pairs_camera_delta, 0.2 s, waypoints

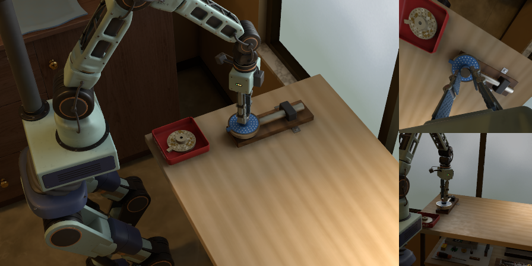R 130 -59 1935, 4 68 73, 37 -69 62, 29. Camera 2273, -4 -68 -73

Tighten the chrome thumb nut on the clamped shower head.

position x=+0 y=+0 z=+0 rotation rx=+1.1 ry=+19.5 rz=+20.1 grip=-6
